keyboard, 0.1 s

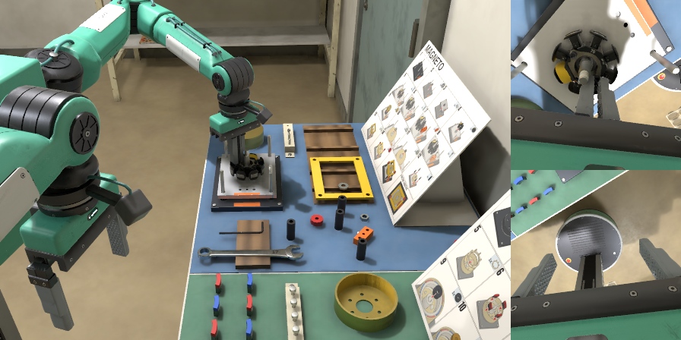R -202 446 427, 0 100 0, -31 0 -95, 110. L -59 667 1028, 0 100 0, -79 0 -61, 6. Base. Camera 731, -1 57 82, 100 2 0

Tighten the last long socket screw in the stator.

L> a1 q6 x6
